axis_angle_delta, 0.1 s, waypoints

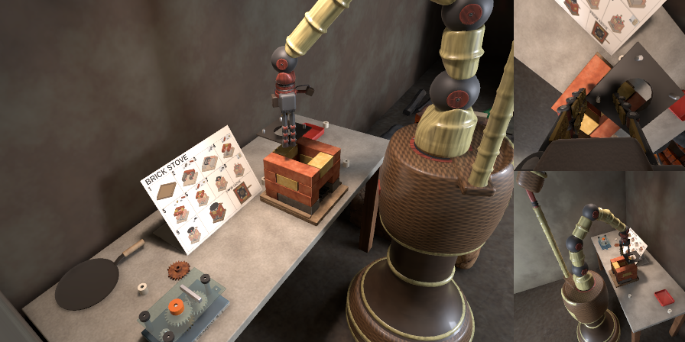R 532 -21 277, 0 1 -100, 31 -95 -1, 55. Base. Camera 356 1072 949, 21 -78 -59, -98 -20 -9

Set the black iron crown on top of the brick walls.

position: -4.3 3.5 -0.4; rotation: -0.08 0.20 -0.98 1.6; gripper: 4.1
base: 0.0 -0.1 0.0
